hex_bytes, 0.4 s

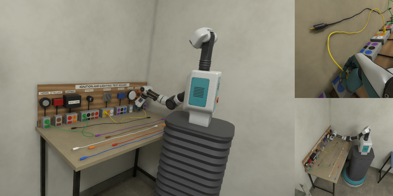R -17 515 1747, -7 75 66, -59 50 -63, 0, tips 19 38 104, 19 52 106, 6 45 63, -10 41 57, -22 41 52. Base. Camera 555, 3 22 97, 99 -12 0

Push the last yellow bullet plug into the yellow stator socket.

84A7F77E8800800800FE87EF7888477EB88684A8007F38417F77FE8268067EC824800800800
